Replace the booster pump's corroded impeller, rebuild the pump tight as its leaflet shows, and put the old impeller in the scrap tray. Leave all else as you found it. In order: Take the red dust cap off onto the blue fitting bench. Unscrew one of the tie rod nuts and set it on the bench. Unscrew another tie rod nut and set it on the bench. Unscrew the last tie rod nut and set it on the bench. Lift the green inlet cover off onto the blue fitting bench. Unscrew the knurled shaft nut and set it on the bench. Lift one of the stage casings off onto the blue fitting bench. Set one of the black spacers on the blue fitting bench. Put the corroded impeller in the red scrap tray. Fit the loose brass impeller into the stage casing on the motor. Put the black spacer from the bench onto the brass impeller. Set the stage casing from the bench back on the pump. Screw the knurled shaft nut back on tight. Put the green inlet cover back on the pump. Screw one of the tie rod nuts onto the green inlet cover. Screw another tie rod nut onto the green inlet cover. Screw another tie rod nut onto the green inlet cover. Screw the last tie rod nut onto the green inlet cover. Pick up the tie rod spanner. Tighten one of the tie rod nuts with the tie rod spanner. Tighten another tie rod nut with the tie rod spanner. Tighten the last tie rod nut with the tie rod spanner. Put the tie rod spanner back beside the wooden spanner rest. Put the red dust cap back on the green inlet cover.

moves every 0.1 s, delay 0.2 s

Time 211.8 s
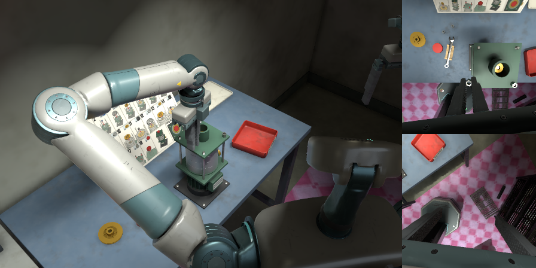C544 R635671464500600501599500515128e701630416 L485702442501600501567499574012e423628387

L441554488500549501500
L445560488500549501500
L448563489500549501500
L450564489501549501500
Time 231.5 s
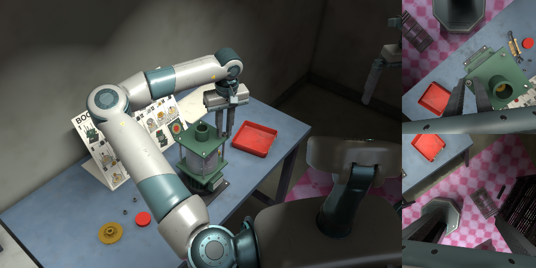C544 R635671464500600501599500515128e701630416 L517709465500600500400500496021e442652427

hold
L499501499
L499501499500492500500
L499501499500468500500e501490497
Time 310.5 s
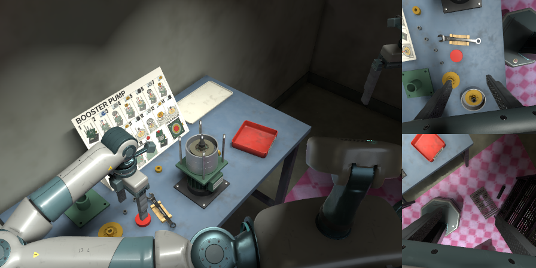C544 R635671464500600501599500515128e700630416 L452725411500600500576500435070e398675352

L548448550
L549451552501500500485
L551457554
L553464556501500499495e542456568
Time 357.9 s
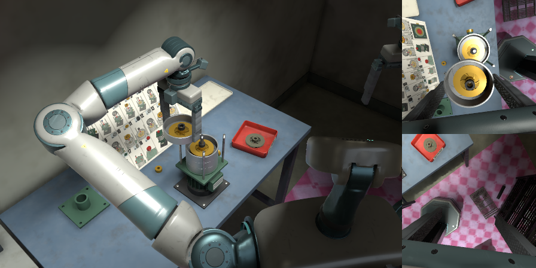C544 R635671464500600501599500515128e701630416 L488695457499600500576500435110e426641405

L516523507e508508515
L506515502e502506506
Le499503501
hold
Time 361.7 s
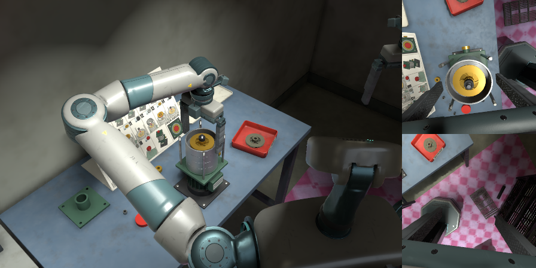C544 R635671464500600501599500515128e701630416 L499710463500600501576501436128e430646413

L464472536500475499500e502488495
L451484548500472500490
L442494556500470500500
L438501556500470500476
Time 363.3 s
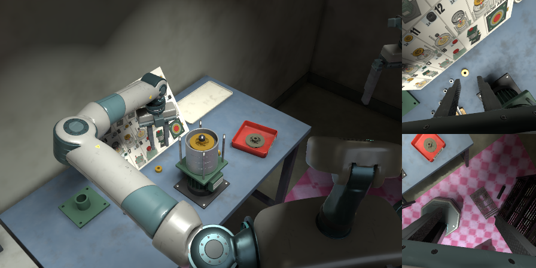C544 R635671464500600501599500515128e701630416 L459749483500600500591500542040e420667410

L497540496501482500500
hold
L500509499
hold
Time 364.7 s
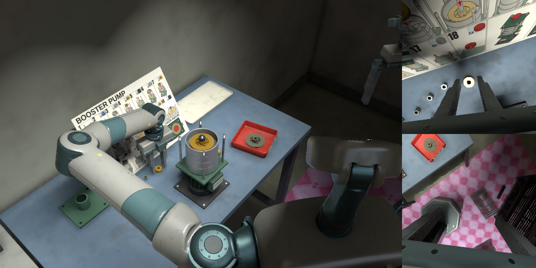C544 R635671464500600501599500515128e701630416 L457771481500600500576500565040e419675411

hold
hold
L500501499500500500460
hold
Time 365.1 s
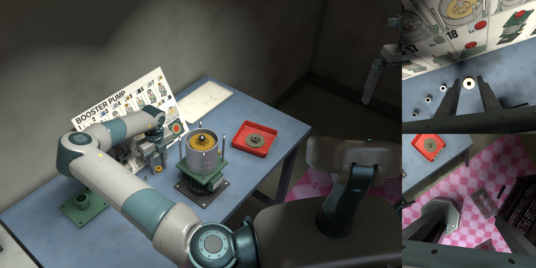C544 R635671464500600501599500515128e701630416 L457772481500600501576500565040e419676411

hold
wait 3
L501487500500496500500
L503472500500491500500
L509451500500486500500
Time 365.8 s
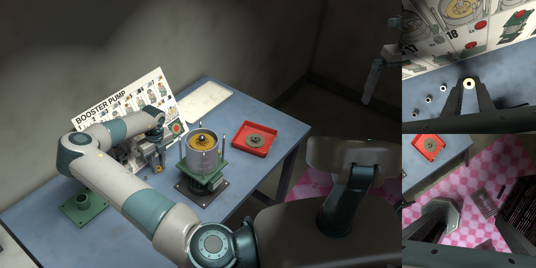C544 R635671464500600501599500515128e701630416 L457772481500600500576500565027e419676411

L515437499500482500500e504467498
L522428500500479500500e508462501
L526424501500478500500e511458502
L529423501499477500500
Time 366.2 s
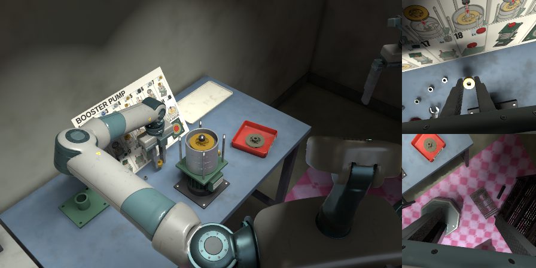C544 R635671464500600501599500515128e701630416 L460759482500600501566499575027e420668410

L529423501499477500500
L529423500499477500500
L530423500500477500500
L530424500500477500500e522457504
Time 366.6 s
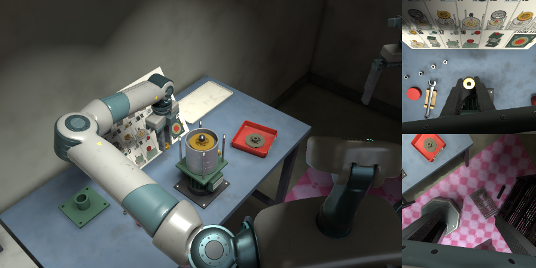C544 R635671464500600501599500515128e701630416 L468735482500600500547500588027e424656411

L532424500500477499500e525456504
L535426498500477499500
L538431493500477500500
L544448479500477500500
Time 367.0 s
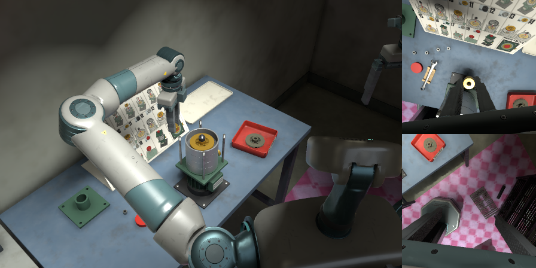C544 R635671464500600501599500515128e701630416 L477712483500600501524499597027e431643412

L548468464500477500500
L545490449500477500500
L538505443499477499500
L526520452499479499500
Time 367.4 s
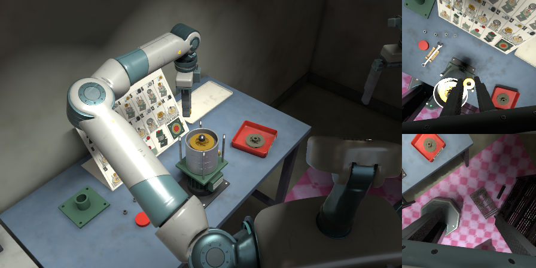C544 R635671464500600500599500515128e701630416 L492697475499600501497499600027e436633411

L515528467499481499500e495498492
L507525482499487499500
hold
L501507496
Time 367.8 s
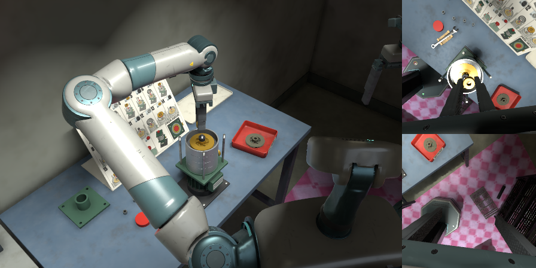C544 R635671464500600501599500515128e701630416 L499703463499600501477499597027e435631408

hold
hold
hold
L500505499
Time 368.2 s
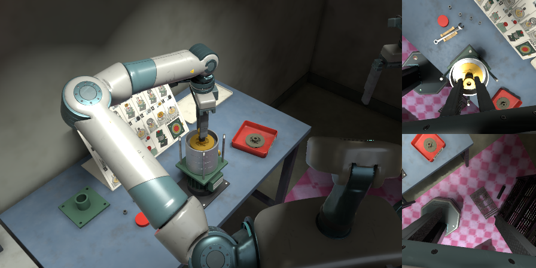C544 R635671464500600501599500515128e701630416 L499704463500600500474500597027e435631408

L500508500
L500511500
L500510500
L500508499
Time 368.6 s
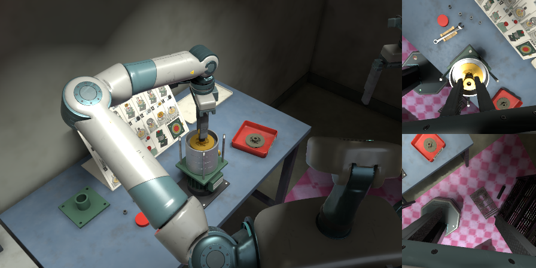C544 R635671464500600501599500515128e701630416 L499706463500600500474500597027e435632408

L500506499
hold
hold
hold
L500504499500524500500
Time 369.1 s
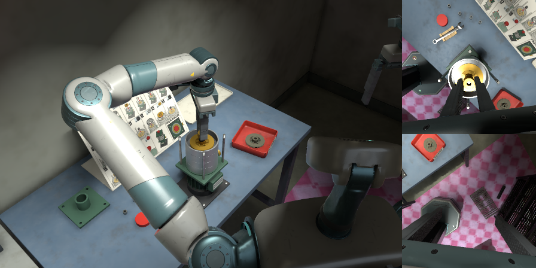C544 R635671464500600501599500515128e701630416 L499707463500600500474500597027e435632409

L500504499500548500500
L500504499500569500500e492519507
L500504499500579500500e492520507
L500504499500583500500
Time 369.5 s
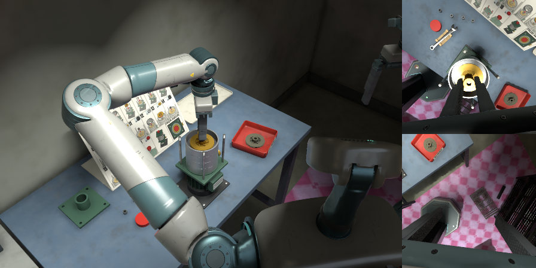C544 R635671464500600501599500515128e701630416 L499707463500600500519500598027e433635410

L500504499500584500500
L500503499500584500500
L500503499500584500500e495520507
L500503499500585500500
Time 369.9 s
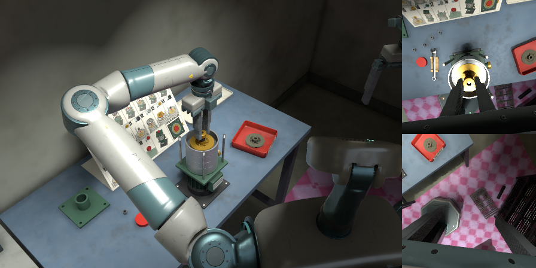C544 R635671464500600501599500515128e701630416 L499707463500600500581500559027e431641412

L500503499500585500500
L500503499500585501500e497518507
L500503499501584501500
L500503499501584500500
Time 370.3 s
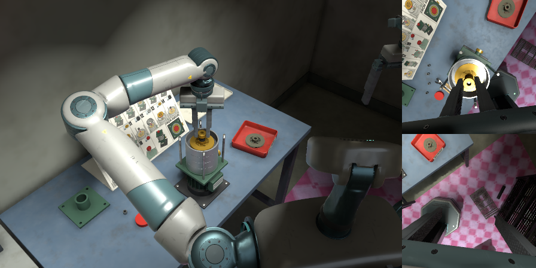C544 R635671464500600501599500515128e701630416 L499708463500600500597500476027e430647414

L500503499500584500500e498518507
L500503499500585501500
L500503499500585501500
L500503499500585501500e499516506
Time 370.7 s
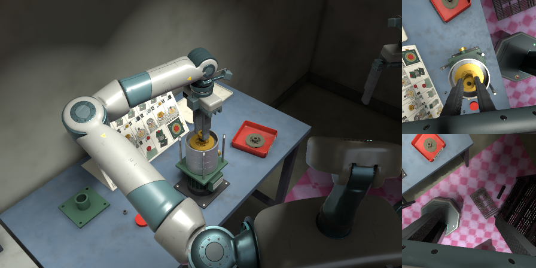C544 R635671464500600501599500515128e701630416 L499708463500600500535500406027e429652416

L500502499500585501500
L500502499500584500500
L500502499500584500500e500515506
L500502499500584500500
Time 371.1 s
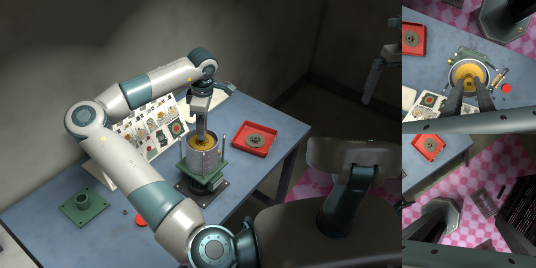C544 R635671464500600501599500515128e701630416 L499708463500600500451500413027e429657418

L500502499500585500500
L500502499500585501500e500514505
L500502499500585501500
L500502499501585501500
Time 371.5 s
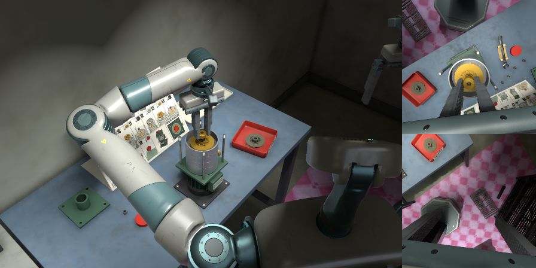C544 R635671464500600501599500515128e701630416 L499708463500600500404500471027e429662419

L500502499500582500500e501514505
L500502499500567500500e500504501
L500502499500548500500e499493497
L500502499500528500500
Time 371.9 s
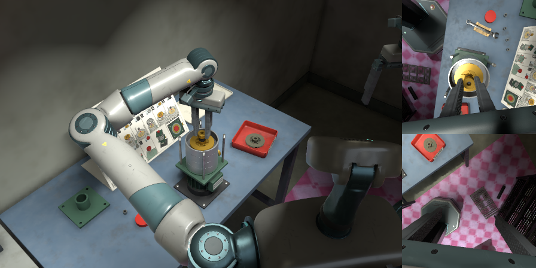C544 R635671464500600501599500515128e701630416 L499708463500600500418500557027e430665421

hold
hold
hold
hold
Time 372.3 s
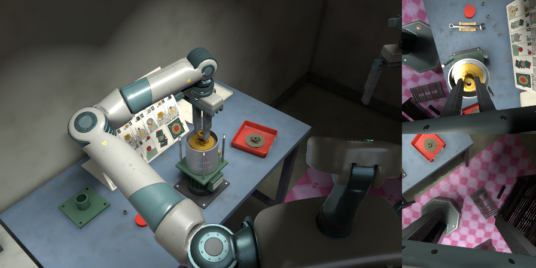C544 R635671464500600501599500515128e701630416 L499708463500600500429500570027e429663420

hold
L500502499500500500510
L500502499500500500508
L500501499501496500500
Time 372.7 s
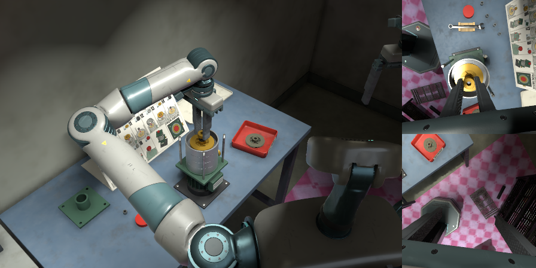C544 R635671464500600501599500515128e701630416 L499708463500600500429500571037e429663420

L500500498501477500500e500488496
L500500498500453500500
L500500499500434500500
L499500499500424499500e500484494
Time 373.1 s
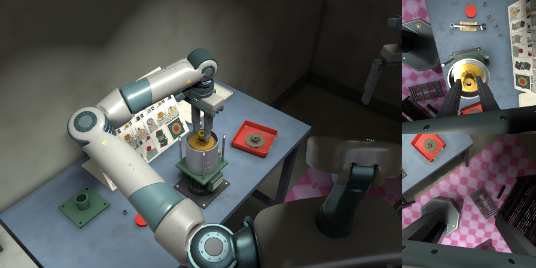C544 R635671464500600501599500515128e701630416 L499708463500600501418500557035e429661419

L499500500500420499500
L499500499500418499500
L500500499500418499500e501483494
L500501499500418500500
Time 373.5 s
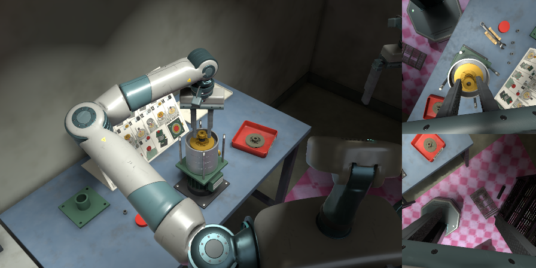C544 R635671464500600501599500515128e701630416 L499708463500600500404500471035e429657417

L500500499500418500500
L500501499500418499500e502483494
L500500499500417499500
L500501499500417499500
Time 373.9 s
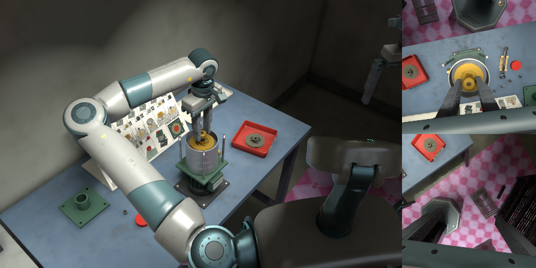C544 R635671464500600501599500515128e701630416 L499708463500600500459500409035e430652416

L500500499500417499500e503482493
L500501499500418500500
L500500498500418500500
L500500498500418500500e504481493
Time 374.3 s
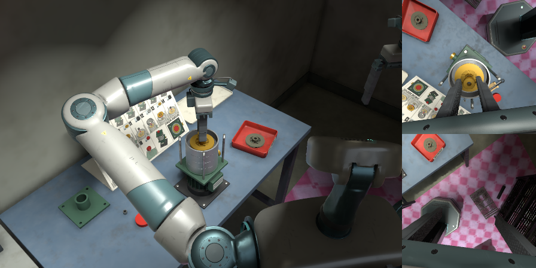C544 R635671464500600501599500515128e701630416 L499708463500600500533500405035e430646414

L500500499501417500500
L500501499501416500500
L500501499501415500500e506479492
L500501499500414499500
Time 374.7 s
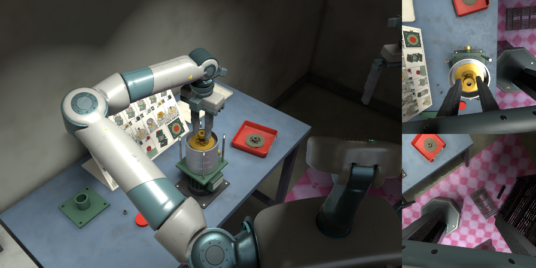C544 R635671464500600501599500515128e701630416 L499708463500600500593500463035e432641412

L500500499500414499500e508476491
L500500499500414499500
L500500499500414500500
L500500499500414500500
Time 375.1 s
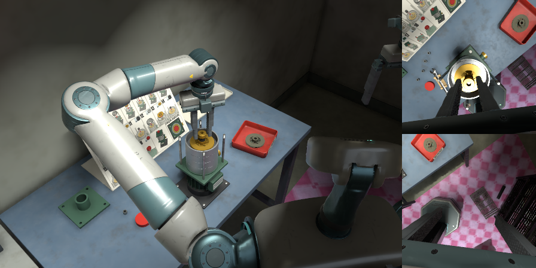C544 R635671464500600501599500515128e701630416 L499708463500600500587500549035e434635409

L500500499500419500500e512476492
L499500499500436500500
L500500499500456500465
L499500499501475500500
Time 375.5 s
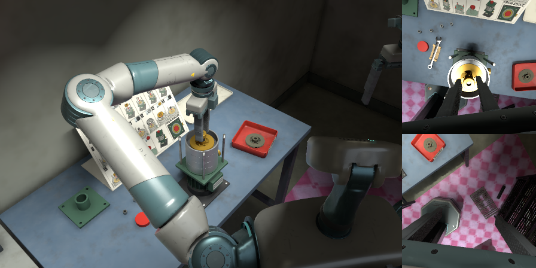C544 R635671464500600501599500515128e701630416 L499708463500600500522500598035e437628407

hold
hold
L499501499500506500500
L500501499500530500500
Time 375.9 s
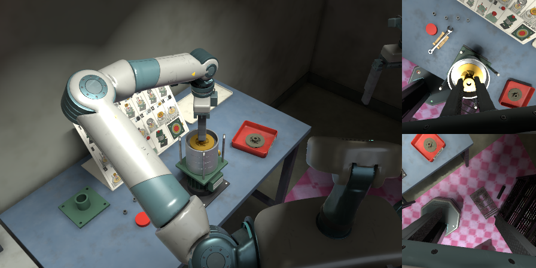C544 R635671464500600501599500515128e701630416 L499708463500600500500500600026e438626406

L500501499500554500500
L500501499500572501500e490520508
L500501499500581500500
L500501499501585500500
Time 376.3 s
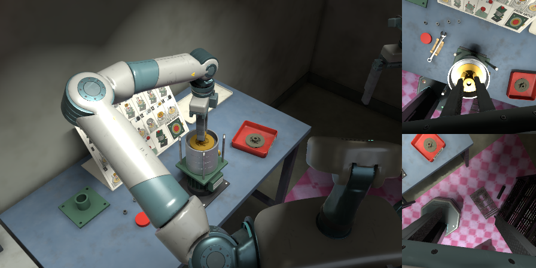C544 R635671464500600501599500515128e701630416 L499708463500600500550500587026e436630408

L500501499500586500500e491522508
L500501499500586500500
L500501499500586500500
L500501499500585500500e494520507
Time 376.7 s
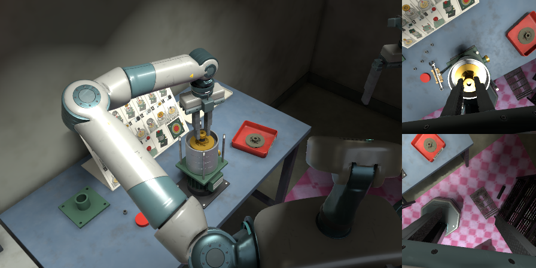C544 R635671464500600501599500515128e701630416 L499708463500600500599500516025e433636410

L500501499500584500500
L500501499501583500500
L500501499501583500500e496518506
L500501499501582500500
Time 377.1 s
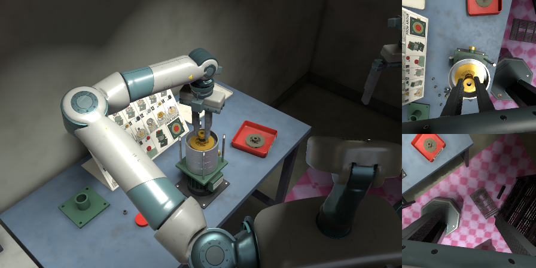C544 R635671464500600501599500515128e701630416 L499708463500600500582500443025e431643412

L500501499501582501500
L500501499501582501500e498517507
L500501499501583501500
L500501499501583501500
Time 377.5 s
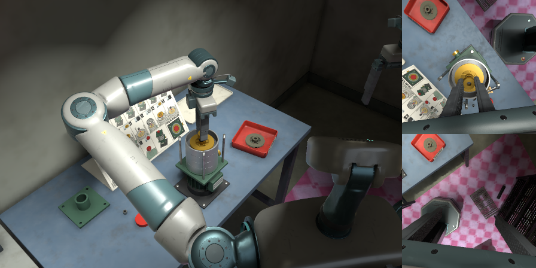C544 R635671464500600501599500515128e701630416 L499708463500600500511500401025e430648414

L500501499501583500500e499515506
L500501499501582500500
L500501499501582500500
L500501499501582500500e500515506
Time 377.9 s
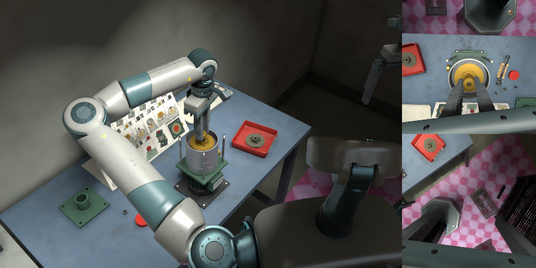C544 R635671464500600501599500515128e701630416 L499708463500600500432500426025e429653416

L500501499501582501500
L500501499501582501500
L500501499501583500500e500514505
L500501499501575500500
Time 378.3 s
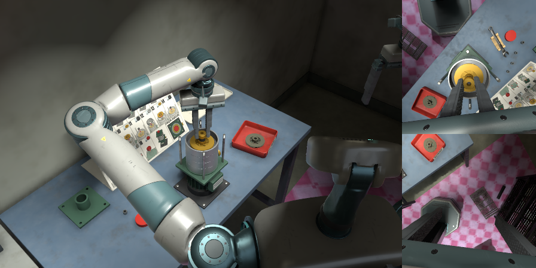C544 R635671464500600501599500515128e701630416 L499708463500600500400500502025e429658418

L500501499501558500500
L500501499501539500500
hold
hold
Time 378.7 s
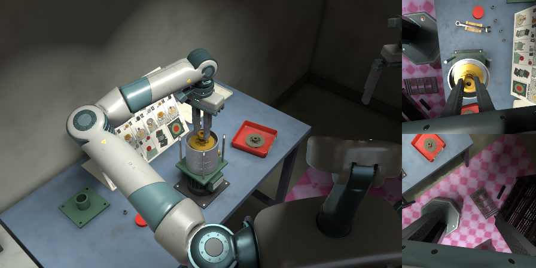C544 R635671464500600501599500515128e701630416 L499708463500600500424500564025e429661419

hold
hold
hold
hold
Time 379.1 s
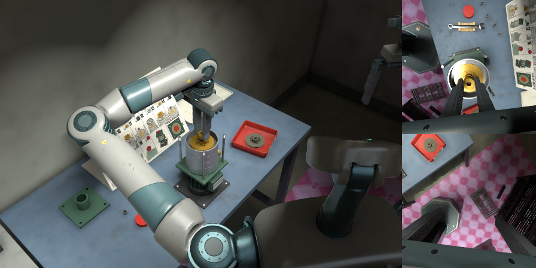C544 R635671464500600501599500515128e701630416 L499708463500600500429500571025e429662419

L500501499500500500510
hold
hold
hold
L500500499501490500500e500486495
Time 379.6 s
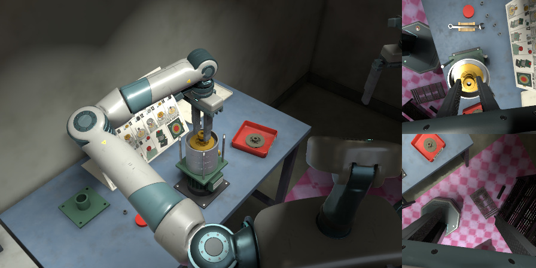C544 R635671464500600501599500515128e701630416 L499708463500600500429500571035e429662419

L500500499501467500500e500478492
L500500499500444500500
L500500499500429500500e500479492
L500500499500422499500
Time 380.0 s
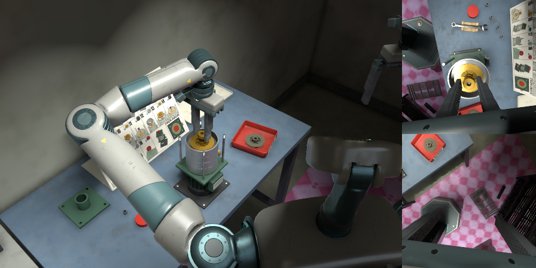C544 R635671464500600501599500515128e701630416 L499708463500600500410500543035e429657418

L499501499500419499500e501482493
L500500499500418499500
L499500499500418499500
L500500499500418499500e502483494
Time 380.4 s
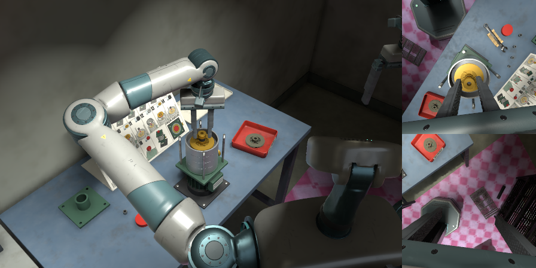C544 R635671464500600501599500515128e701630416 L499708463500600500407500463035e429652416

L500500499500418500500
L500501499500418500500
L500501499500420500500e503482493
L500501499500423499500e502488495
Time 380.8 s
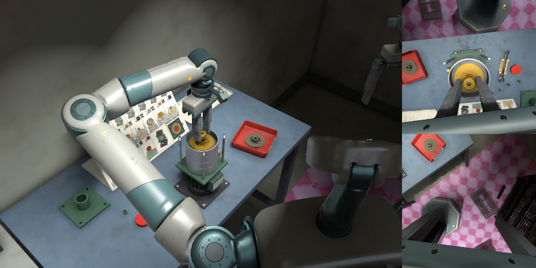C544 R635671464500600501599500515128e701630416 L499708463500600500457500410035e430647414

L500500499501424499500
L500500499501423499500
L499500498500420500500
L500500499500417500500e505482494
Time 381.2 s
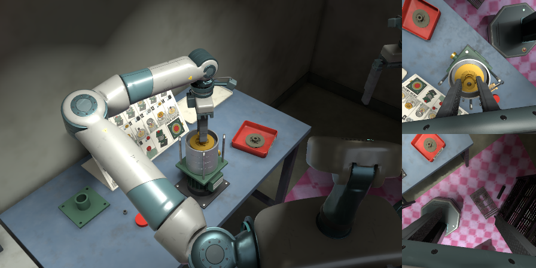C544 R635671464500600501599500515128e701630416 L499708463500600500535500406035e431644413

L500500499500415500500
L500500499500414500500e507477492
L500500499501414499500
L500501499500414499500
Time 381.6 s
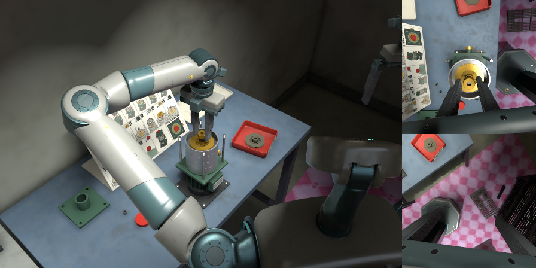C544 R635671464500600501599500515128e701630416 L499708463500600500597500477035e432638411

L500501499500414499500e510476491
L500501499500414500500
L500500499500413500500
L500500499500413500500
